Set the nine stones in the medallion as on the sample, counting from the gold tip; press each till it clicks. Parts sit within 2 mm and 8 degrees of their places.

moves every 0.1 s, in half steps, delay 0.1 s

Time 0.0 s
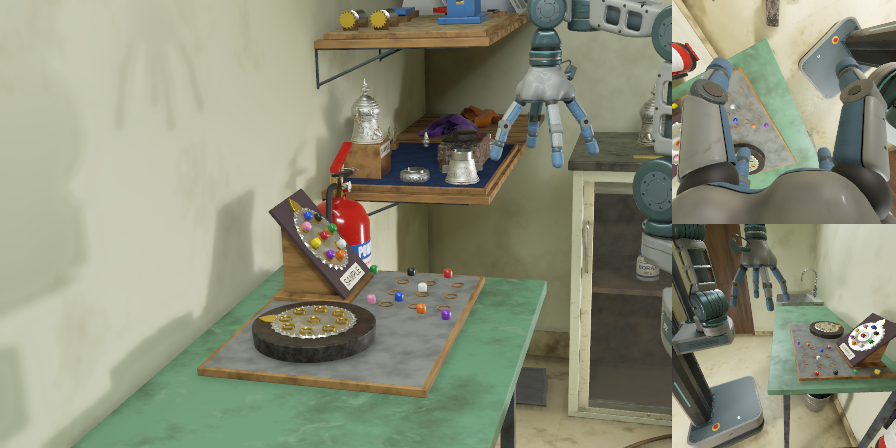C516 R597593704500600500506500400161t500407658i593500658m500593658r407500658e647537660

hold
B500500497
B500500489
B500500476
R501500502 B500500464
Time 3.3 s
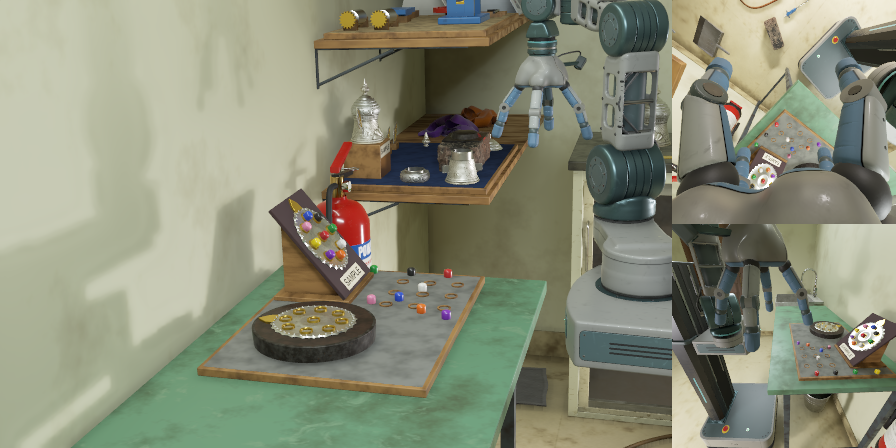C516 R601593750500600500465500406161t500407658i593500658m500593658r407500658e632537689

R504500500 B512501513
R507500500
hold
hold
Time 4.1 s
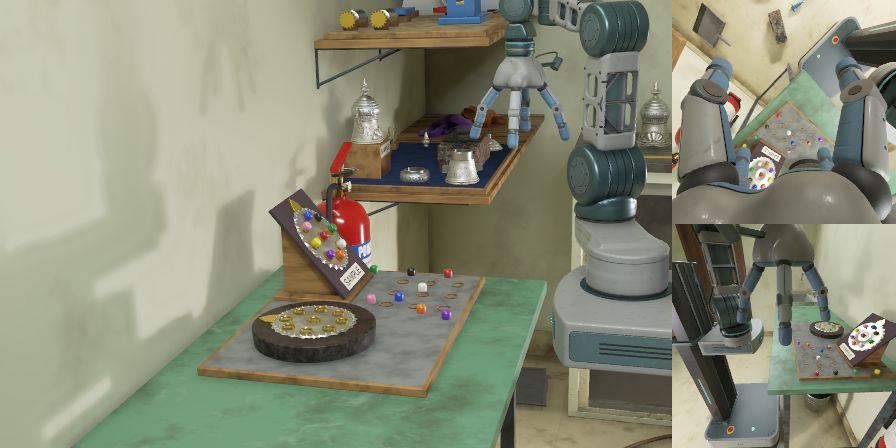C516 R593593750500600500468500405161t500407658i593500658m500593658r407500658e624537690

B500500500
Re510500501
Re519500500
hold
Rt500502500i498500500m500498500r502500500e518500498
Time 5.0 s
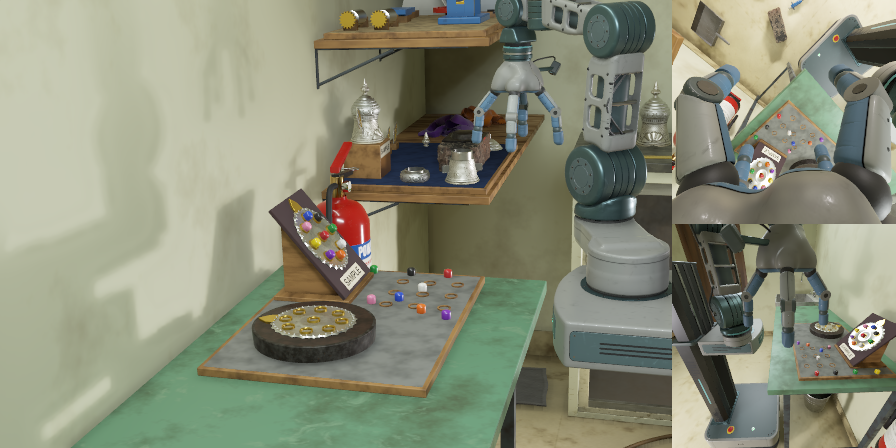C516 R591596750500600500469500405144t500419658i582500658m500581658r418500658e623537686

R471546488t500511500i489500500m500489500r511500500
R461558487500496500500t500511500i489500500m500489500r511500500
R454562484500496500500t500512500i489500500m500489500r511500500
R454562484t500511500i489500500m500489500r511500500
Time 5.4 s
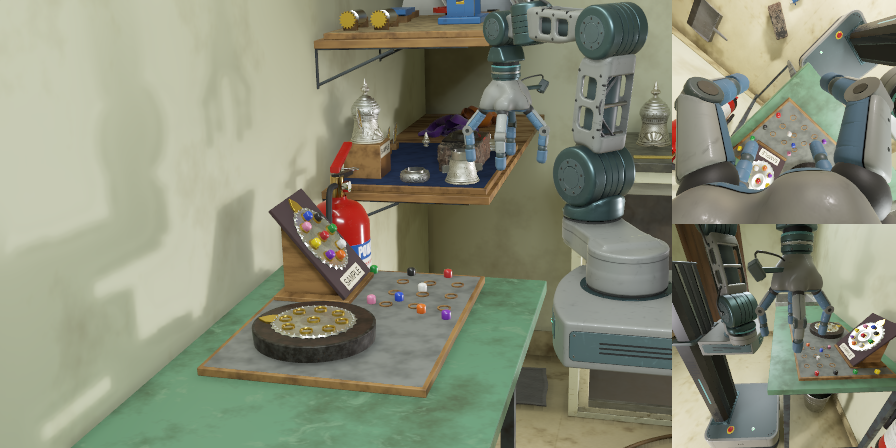C516 R583607747500600499471500404117t500433658i569500658m500569658r431500658e621537686

R457562485500498500500t500511500i489500500m500489500r511500500
R457562485500496500500t500512500i489500500m500489500r511500500
R457562485501496502500t500512500i489500500m500489500r511500500
R457562485t500512500i488500500m500488500r512500500
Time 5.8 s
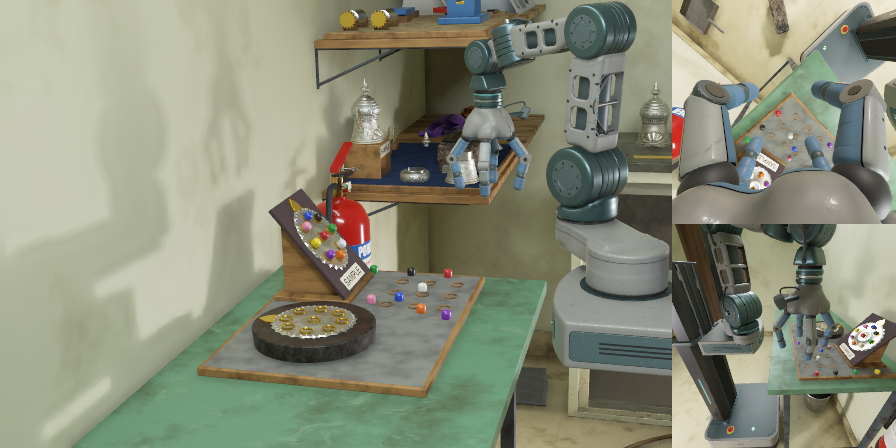C516 R574621744500600500473500404089t500448658i556500658m500556658r444500658e616537688

R457562485501496502500t500512500i488500500m500488500r512500500
R458562487t500512500i488500500m500488500r512500500
R458562487500498500500t500513500i487500500m500487500r513500500
R458564487500498500500t500513500i487500500m500487500r513500500
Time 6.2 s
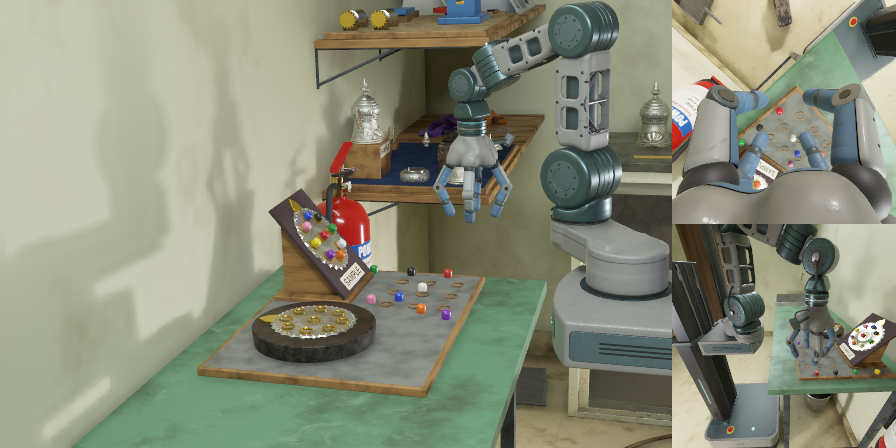C516 R567632741500600500474500403064t500461658i544500658m500544658r456500658e611537692

R457564485501496502500t500513500i487500500m500487500r513500500
R459562484501496502500t500506500i487500500m500487500r513500500
R465556487t500503499i495500499m500495499r505500499
R470548491t500508497i489500496m500489496r511500496
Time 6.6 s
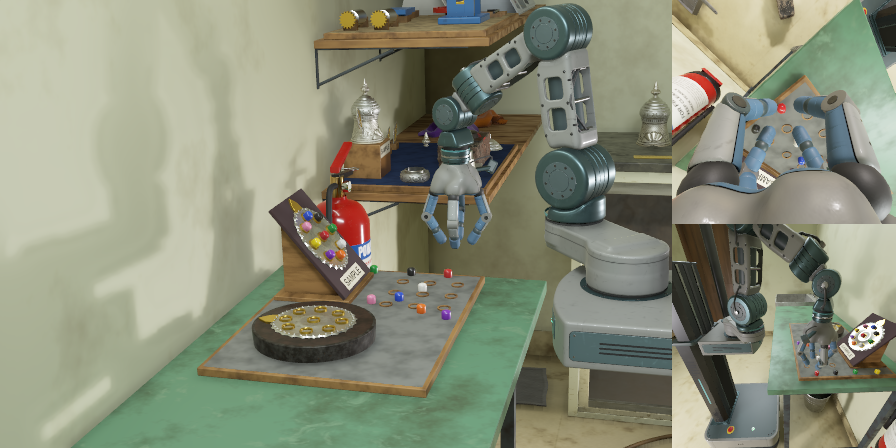C516 R558646738500600500477500403036t500474658i529500658m500529658r471500658e601537698

R480534494t500501499i497500499m500497499r503500499
R488522496501498502500t500506498i488500496m500488496r512500496
R496512498t500511495i481500491m500481491r519500491
R499504498t500515493i477500488m500477488r523500488
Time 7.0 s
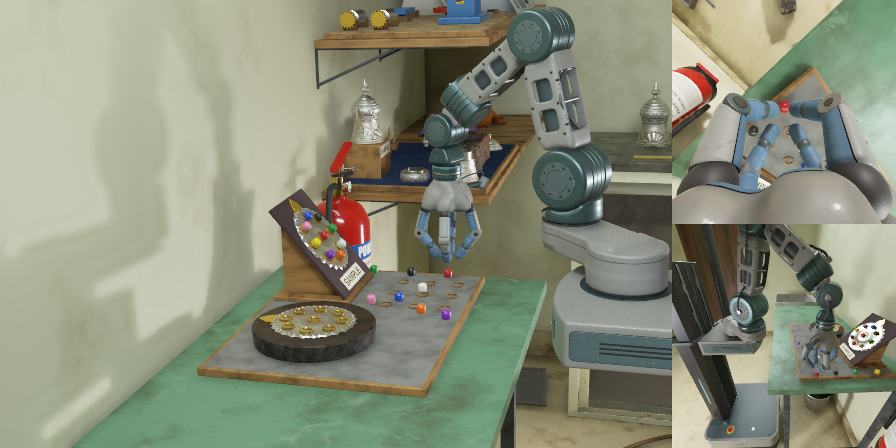C516 R554653737500600500478500403016t500482655i517500653m500517653r483500653e594539701

R500500500500500500500t500496502i506500503m500506503r494500503
Rt500489505i513500507m500513507r487500507
Rt500490505
R500500500
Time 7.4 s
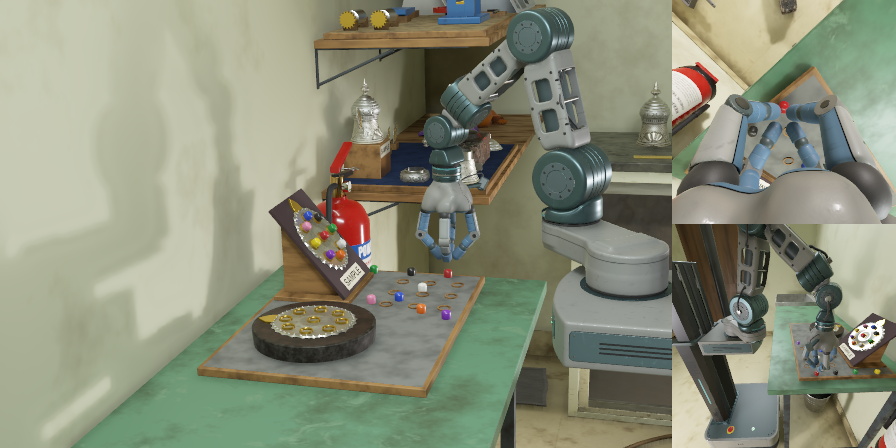C516 R554653737500600500478500403025t500478657i521500656m500521656r479500656e594539701

R499504498
R497508499
R498516501
R500522500
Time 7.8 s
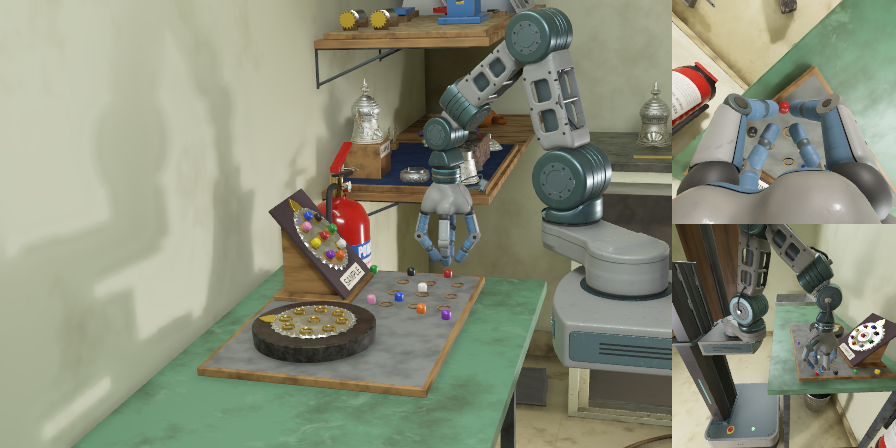C516 R553655737500600500478500403028t500476657i523500657m500523657r477500657e592539702

R502528499
R500530500
R500526500
R500520500
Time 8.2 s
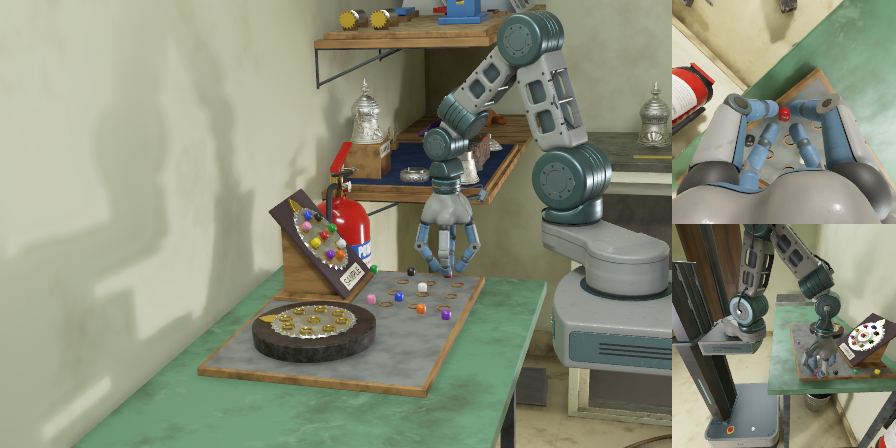C516 R554660737500600500478500403028t500476657i523500657m500523657r477500657e590541705

R500510500
R500504500
hold
hold
R500502500500504500500t500505500i496500500m500496500r504500500
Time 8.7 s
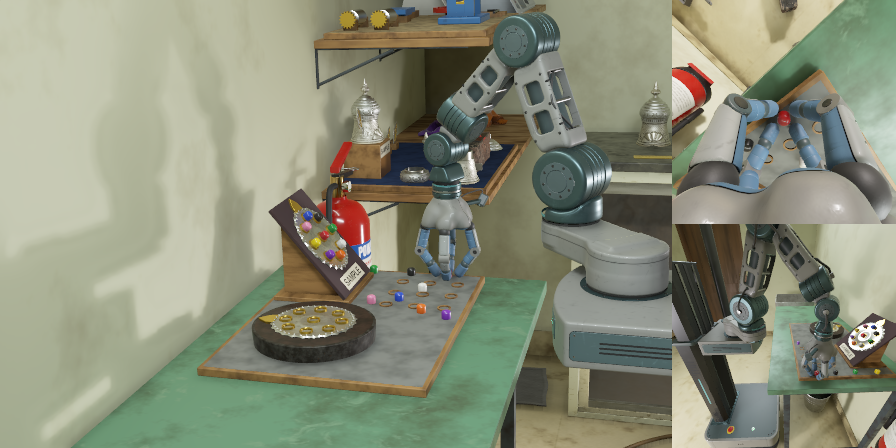C516 R554662737500600500478500403028t500476657i523500657m500523657r477500657e588541706

R500502500500506500500
Rt500505500m500496500
Rt500505500i496500500m500495500r504500500
Rt500501500i496500501m500495500r504500501
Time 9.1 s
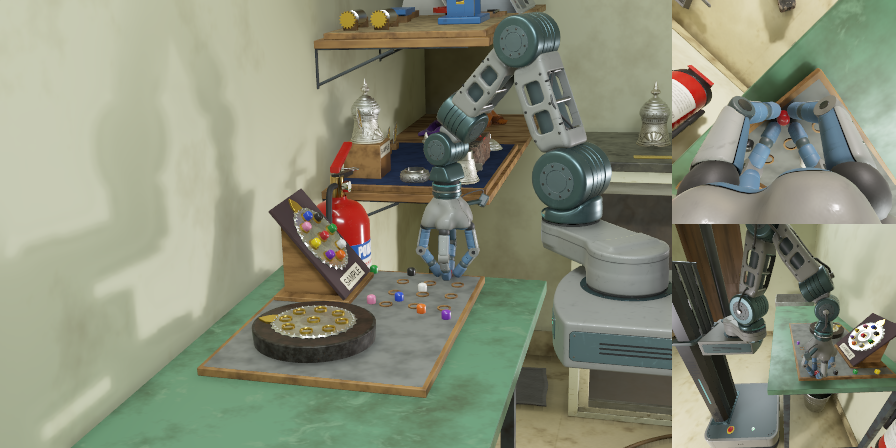C516 R554662737500600499475499403022t500481658i519500657m500522658r481500657e588541706

R498500501t500500499i496500500m500494499r504500500
R494492494i495500500m500494499r502500500
R486484485i500500499m500494500r500500499
R472476468t500501500i498500499m500499500r502500499
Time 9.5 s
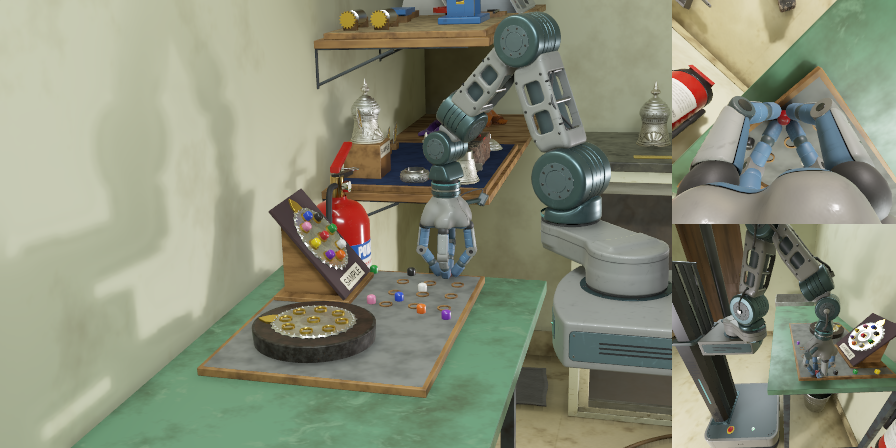C516 R552660736500600500475500403017t500481657i517500658m500517658r482500658e589541704

R459472451t500508496i487500493m500489493r514500493
R442474433t500515492i476500486m500479486r524500486
R430476421t500519489i470500481m500472481r530500481
R424478416500498500500m500474483
